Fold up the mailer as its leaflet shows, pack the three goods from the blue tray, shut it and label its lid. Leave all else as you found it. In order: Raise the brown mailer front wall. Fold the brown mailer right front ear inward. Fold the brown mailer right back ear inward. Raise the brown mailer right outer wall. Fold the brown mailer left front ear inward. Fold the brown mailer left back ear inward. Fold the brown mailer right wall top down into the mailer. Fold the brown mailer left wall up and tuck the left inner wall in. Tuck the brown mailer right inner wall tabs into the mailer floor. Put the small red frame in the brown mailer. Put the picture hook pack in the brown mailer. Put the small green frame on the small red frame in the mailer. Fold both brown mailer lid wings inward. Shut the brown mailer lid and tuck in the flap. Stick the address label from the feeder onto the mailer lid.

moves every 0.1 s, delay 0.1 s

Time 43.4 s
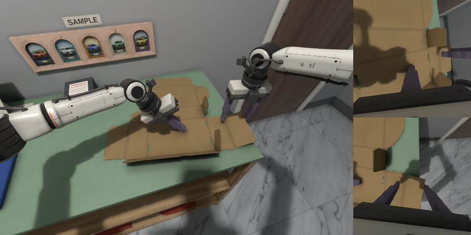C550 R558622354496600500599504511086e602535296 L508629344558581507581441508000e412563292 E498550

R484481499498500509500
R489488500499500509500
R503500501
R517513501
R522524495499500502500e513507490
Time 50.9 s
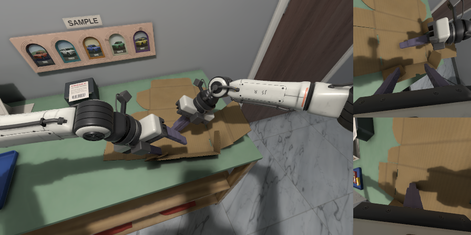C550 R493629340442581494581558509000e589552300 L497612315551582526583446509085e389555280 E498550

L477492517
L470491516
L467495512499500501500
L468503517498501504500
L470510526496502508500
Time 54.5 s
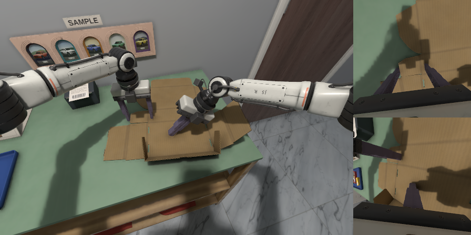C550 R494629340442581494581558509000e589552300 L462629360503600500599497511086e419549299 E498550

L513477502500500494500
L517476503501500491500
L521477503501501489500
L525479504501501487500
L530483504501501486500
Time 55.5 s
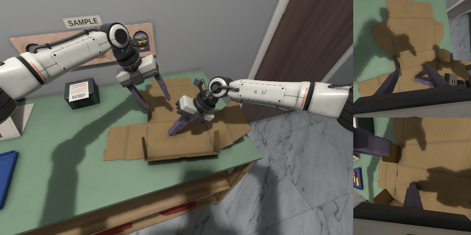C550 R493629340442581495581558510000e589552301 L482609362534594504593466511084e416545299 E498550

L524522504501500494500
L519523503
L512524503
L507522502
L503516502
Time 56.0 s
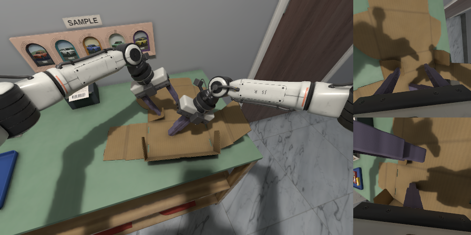C550 R493629340442581494581558509000e589552300 L493621363542591504590458510084e422552299 E498550

L500507502
L496495502499500500500
R501517499 L492485501499500502500
L485478500499500507500
L481478499499500511500
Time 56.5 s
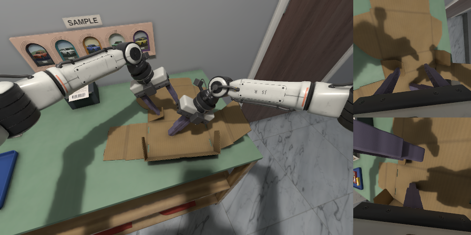C550 R493629340442581494581558509000e589552300 L492618363539592504592461510084e423551299 E498550

L479483499498500514500
L480487500498500516500
L485488500501500517500
L491489501505499516500e510479504
L496494501504499510500
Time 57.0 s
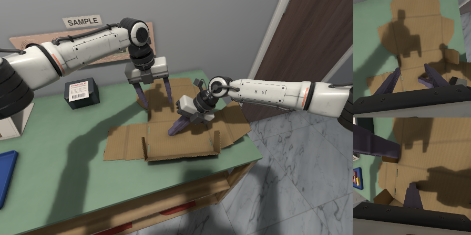C550 R493629340442581494581558509000e589552300 L482609362512599505599488511085e425541301 E498550

hold
L499502502
hold
hold
L500502501
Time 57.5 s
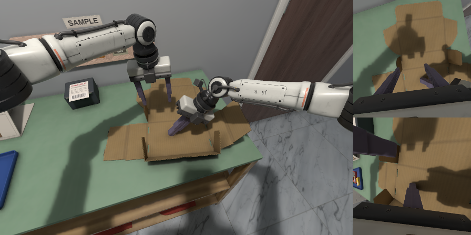C550 R493629340442581494581558509000e589552300 L481608362506600508599493511085e427537302 E498550

L499502501500503500540
L497502501499509500540
L495502500499515500540
L495502500499518501540
L495502500499518501540
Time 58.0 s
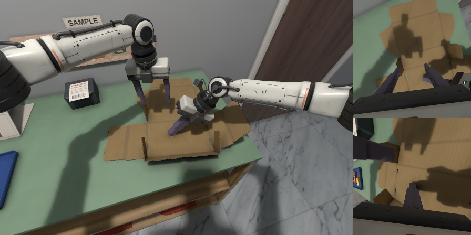C550 R493629340442581494581558509000e589552300 L480608362507600506600494495093e426538302 E498550

L495502501499518501522
L494502501500518501500
L494502500500518501500
L494502500499517501500
L495502500499517501500
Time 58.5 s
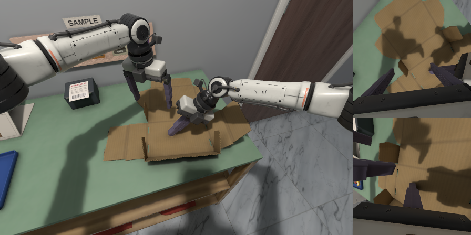C550 R493629340442581494581558509000e589552300 L477608361506600503592496462125e425538302 E498550

L496502500499518501500
L495503500499518501500
L494503500499518501500e498497499
L494502500499518501500
L494501500499518501500
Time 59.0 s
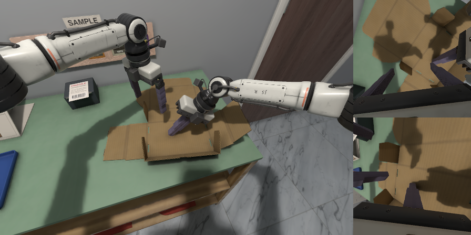C550 R493629340442581494581558509000e589551300 L475608360505600500574497433125e425538301 E498550

L495502500499517500500
L494502501499517500500
L494502501500518501500
L495502500500518501500
L494503500499517501500
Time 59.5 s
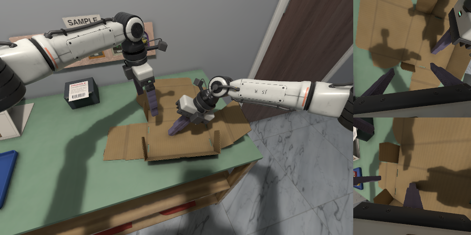C550 R493629340442581494581558509000e589551300 L472608359503600498548497412125e424538301 E498550

L494504500499517501500
L495505500499516501500
L495506500498515501500
L495510500497514500500
L496516499496512500500e505503500
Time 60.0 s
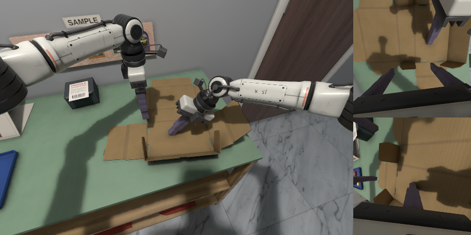C550 R493629340442581494581558509000e589552300 L469609359501600495519495402125e424539301 E498550

L499526497495506500500
L501529496494501499500
L500519493
L501503491499500500500
L500493491
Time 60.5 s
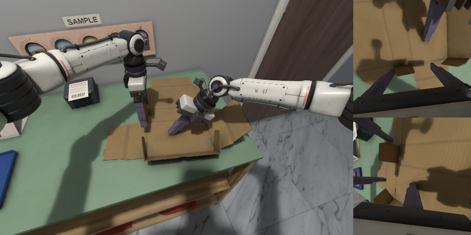C550 R493628340442581494581558509000e589551300 L469619355501599488511488401126e428543301 E498550

L501489490498500500500
L502486487494500499500
L502486484492500499500
L502489480493500499500
L502493477
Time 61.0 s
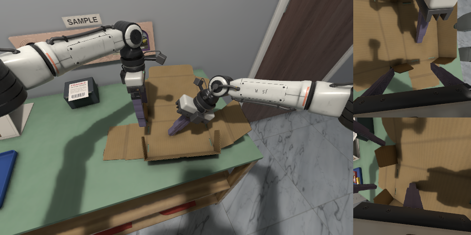C550 R493628340442581494581558509000e589551300 L469612351502599485511485402127e423540301 E498550

L502496475
L503499475
L503502476e490500497
L502505477e492499498
L501507480e492501497
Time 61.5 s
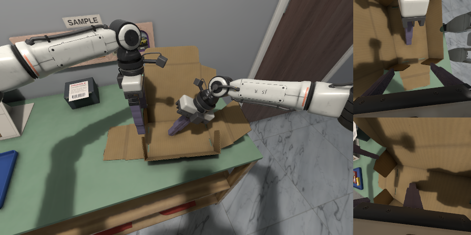C550 R493629340442581494581558509000e589552300 L471608339502599484511484402126e415539299 E498550

L500508484497500500500e494504498
L500510490501500501500
L500512494505500501500
L500513495507500501500
L500513496506500501500
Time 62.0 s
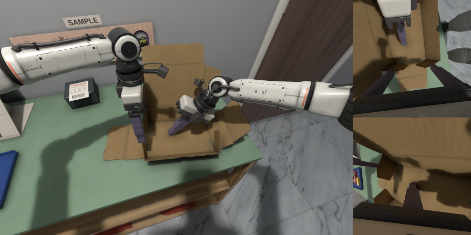C550 R493629340442581495581558509000e589552300 L471609334501600493511493401126e410538297 E498550

L499515498504500501500
L499518500502500501500
L498519499501500500500
hold
hold
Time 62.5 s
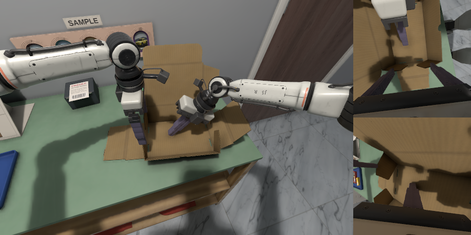C550 R493629340442581495581559510000e589552301 L471610334501600499511499401125e407538296 E498550

L498520498501500501460
L498522499501500502460
L498523500501500502460
L498524501500500501460
L497523503500500501460
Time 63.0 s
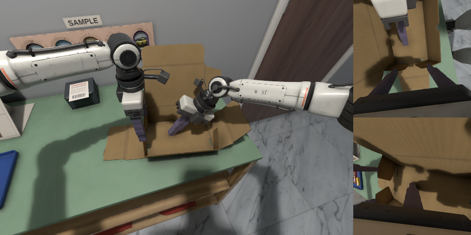C550 R493629340442581495581559510000e589552301 L471611334500600499511499401090e407538296 E498550

L497521504501500501460
L497518505
L497513506
L497513506
L497513505499499500500
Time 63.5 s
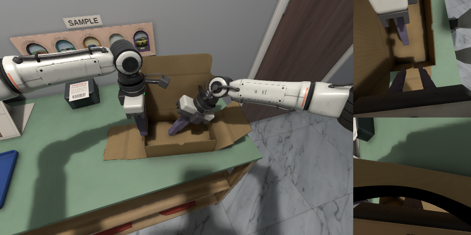C549 R493629341442581495581558510000e589552301 L471614335500600501510501401042e408540296 E498550

L497514505
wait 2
R507496499
R514477499
R524465501
R531463502
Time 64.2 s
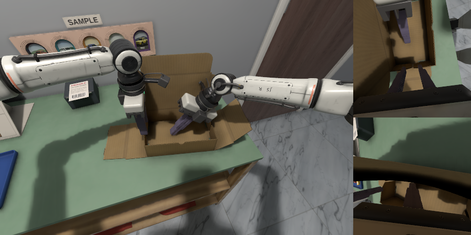C550 R497625339443582494582557509000e592548299 L472614335500600500511500401042e408540295 E498550

R538469502e529481486
R541472503e527483485
R542473502
R542474502
R544476503
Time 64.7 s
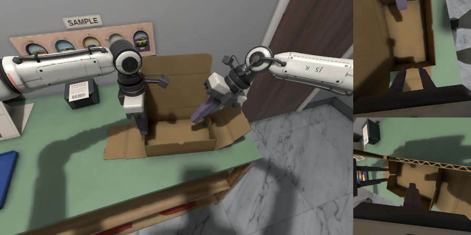C550 R517607340443582495582557509000e608539292 L471614336500600501511501401042e408540296 E498550

R545480502499500499500
R547487501499500498500
R548494500499500497500e518494481
R550498499500500497500e517495481
R551500499500499497500e516497481
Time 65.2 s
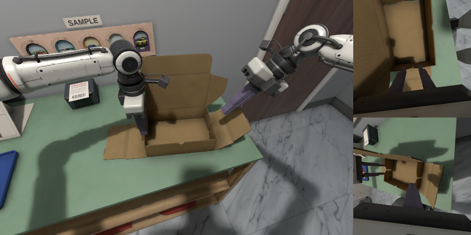C550 R542597340445583495583555509000e619536281 L471614336500600501511501401042e408540296 E498550

R551502498499499496500e513499483
R547505498499500496500e511499485
R536515498e508502488
R523526498500500500500
R510532498499500502500
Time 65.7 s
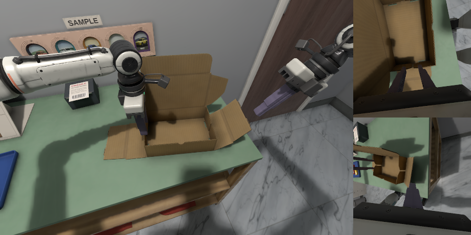C550 R567599338449586495585551509000e626535271 L471614336500600501511501401042e408540296 E498550

R501533499499500502500e500521497
R497533499500500502500e498535498
R497530499500500502500e497539495
R497526499e495536496
R495524500500500501500e492538495
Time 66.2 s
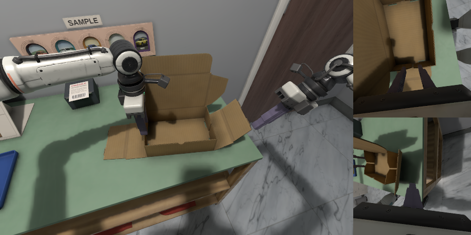C550 R569615336446584494583555509000e626549269 L471614336500600501511501401042e408540296 E498550

R493524499500500502500e488544494
R483521498e488536495
R468515497499501501500
R466501498
R475488498500500500500
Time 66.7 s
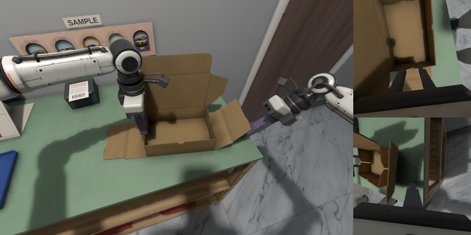C550 R561626335443582494582557509000e621567267 L471614336500600501511501401042e408540296 E498550

R481479500500500499500
R483478500500500497500
R481480499501500491500
R478482499501500485500
R476484499501500482500
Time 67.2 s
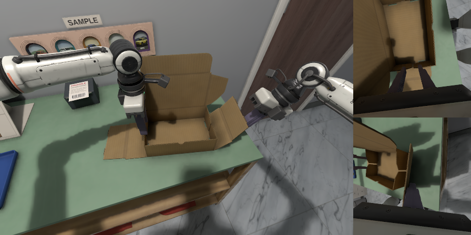C550 R549616334449586495586551509000e619565271 L471614336500600501511501401042e408540296 E498550

R476486499501500482500
R476488499502500482500
R477489499502500482500
R478491499501500482500
R479493499501500483500
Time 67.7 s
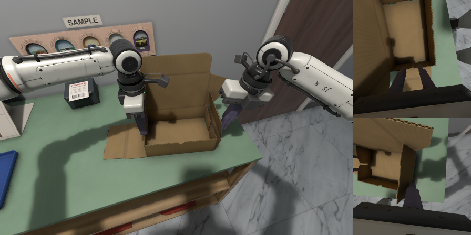C550 R537608332481598499598519510000e606560288 L471614336500600501511501401042e408540296 E498550

R485496500501500489500e475489519
hold
hold
R496503502499499502500
hold
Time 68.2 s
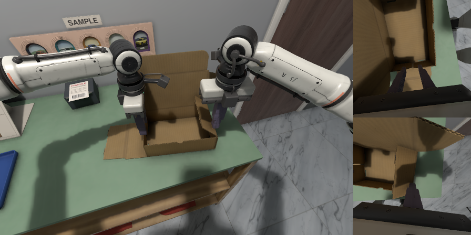C550 R532605332500600501599500510000e595556296 L471614336500600501511501401042e408540296 E498550

hold
R496502506505499502540e505494499
R495501509511498501540e511490497
R496501508513499502540
R497501505514499503540
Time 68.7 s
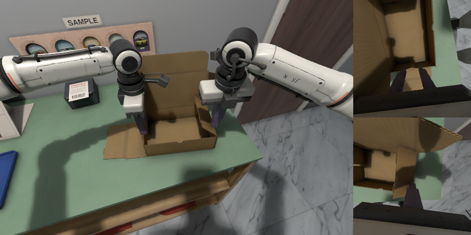C550 R531605333501600508599498512000e597554296 L471614336500600501511501401042e408540296 E498550

R498503502514499504540
R500504501513500503526
R497509500508500502500
R493515500
R492520499
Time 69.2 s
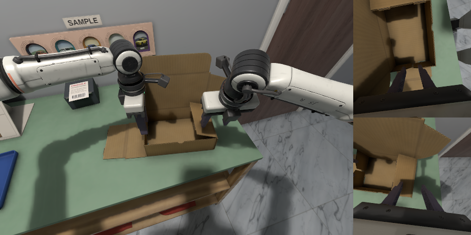C550 R531606334497595532599499512064e603555291 L471614336501600501511501401042e408540296 E498550

R493522500
R497522500
R499522500 L497513500
R504521501
R508520502
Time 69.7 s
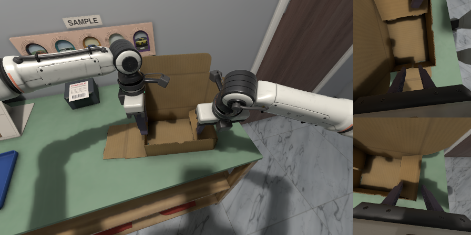C550 R528616334496595532599500512064e602560291 L472614336501600501511501401042e408540296 E498550

R510520502
R510521502
R507519502
R504517502
R501510502
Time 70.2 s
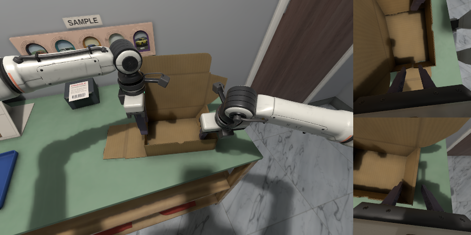C550 R532626334496595531599500512064e605563287 L471614336501600501511501401042e408540296 E498550

hold
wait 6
R500501501500500500460
R500501501500500500460
R500501501500500500460
hold
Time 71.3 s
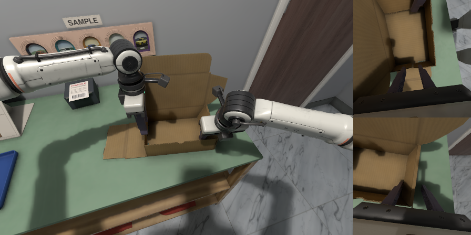C550 R532628334496595531599500512064e605564287 L472614336501600501511501401042e408540296 E498550

hold
R501501501499500499463
hold
hold
R501500501500500500500
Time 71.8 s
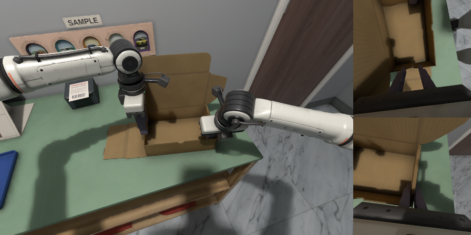C550 R532628334496595531599500512011e605564287 L471614336501600501511501401042e408540296 E498550

hold
L498503500
R501500501 L498484500499498500500
R501498501 L501473499499494499500
L505476499500489498500
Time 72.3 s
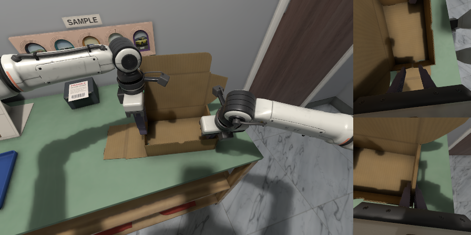C550 R533628333496595531599500512011e605563286 L471611335500600500512500401044e408539295 E498550

R499498500 L507489498500485498500
L508495498500483497500
R499499500 L509497497500483497500e498498499
R500499500 L509498497500483497500e498497499
R500500500 L509498498500482497500
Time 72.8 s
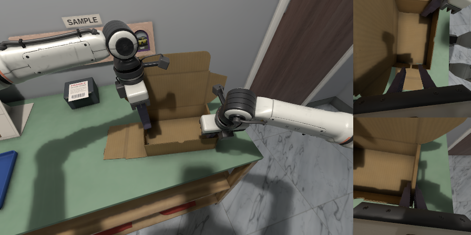C550 R532627334496595531599500512011e605563286 L475604334505600501538499407044e407536295 E498550

R500502500 L509499499500482496500
R500503500 L509499499500482496500
R500503500 L509499499500482496500
L510499500500482496500
L510500501499483496500
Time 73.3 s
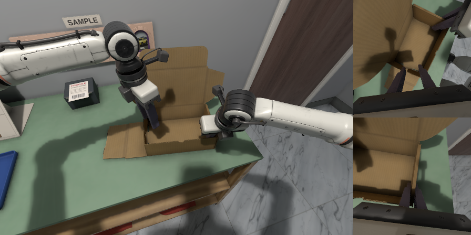C550 R532627334496595531599500512011e605563286 L480603334511599503567495426044e407537295 E498550

L510501502498483496500
L510501503498482496500
L510501503498482496500
L511501504498483495500e502500501
L511502506498483495500
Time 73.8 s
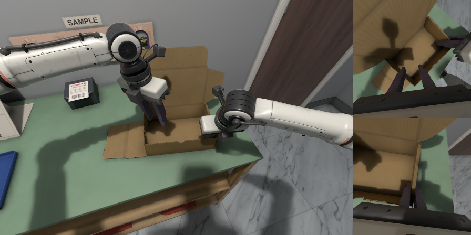C550 R532628334496595531599500512011e605563286 L485603335517598505587488452044e408539295 E498550

L511502507498483495500
L512503506497483495500
L513502506497483495500
L514502507498483495500
L514503508498484495500
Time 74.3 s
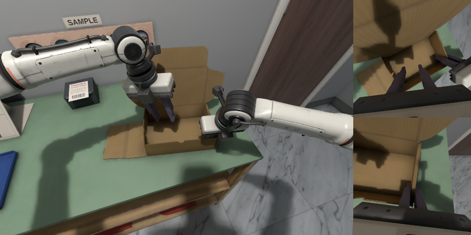C550 R532628334496595531599500512011e605563286 L491604338523597507596479480044e410541296 E498550

L517504507497485495500
L520504507498486496500
L528504507499490497500
L538506507499494498500e532502509
L546507507e543502510
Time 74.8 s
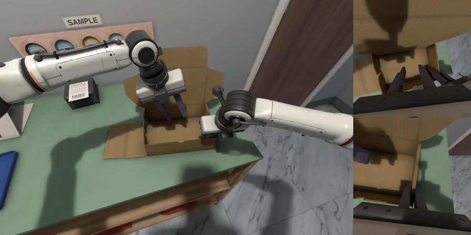C550 R532628334496595531599500512011e605563286 L502606342529595510595470510044e417543298 E498550

L549508506e548502508
L541512504e540504504
L525517503
L510520502
L501520501
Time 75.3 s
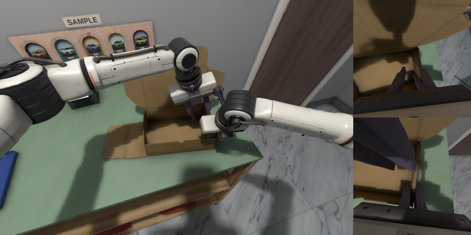C550 R532627334496595531599500512011e605563286 L524612345529595510595470512044e438545302 E498550

L497524500
L496532499
L496535499
L495535499
hold
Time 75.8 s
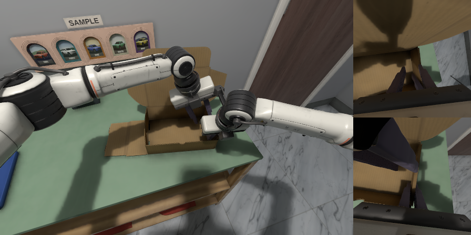C550 R533628335497595531599500512012e606564287 L525614346535593511592463511045e437549302 E498550

hold
R498502500500500500494 L492518498498500509460
R498502500500500500494 L490503498498499509460
R499502500499499499495 L489488498499499508460
L484477497500500505500e492481502
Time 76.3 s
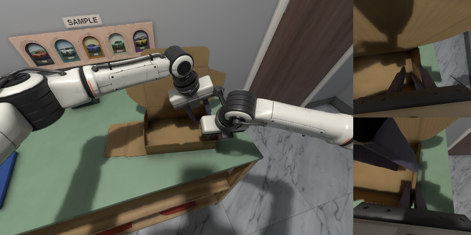C550 R532627334496595531599500512011e605563286 L524614345534593510593465512045e436548301 E498550

R504501501500501499500 L471477495500501499460e469486499
L458489492499501496500
R500500501500501500500 L451496491498501495500
R500500500 L450497490498501496500
L451496490499501496500
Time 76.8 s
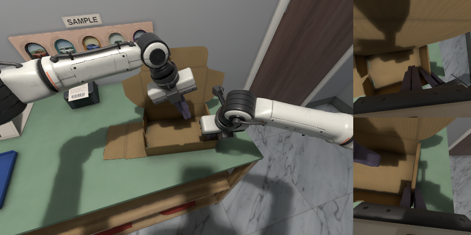C550 R532628334496595530599500513009e605563286 L507606342535593509593464512001e418545298 E498550

L451497490499501495500e452503476
L450497491498501495500e454499473
L451497490498501495500
L452499489498501496500
L452501488499501496500
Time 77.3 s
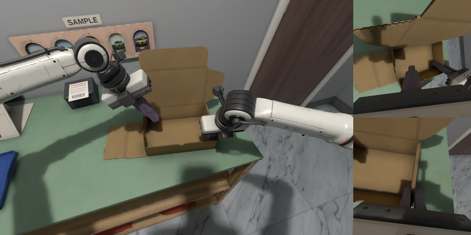C550 R532628334496595530599500512009e605563286 L480604337544590507589456511000e392546285 E498550

R500500500501500499500 L452504487499501496500
R500500500501500500500 L452506486500501496500
R500500500500500502500 L453509485500500496500
R501500500500500504500 L454510485500500497500
R500500500500500505500 L454510485500500497500
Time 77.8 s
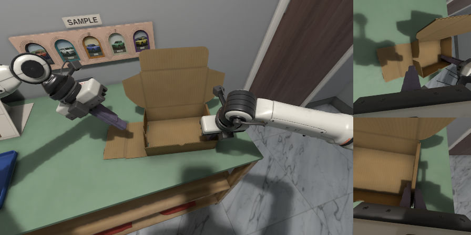C550 R533628334495595531599501512009e606563286 L454607329551586507585449511000e375548265 E498550

R500500500500500506500 L454510485500500496500
R500500500499500507500 L458513486500500497500
R501500500499500506500 L465519488500500498500
R501500501 L481531492e497501491
L497540497500500499500
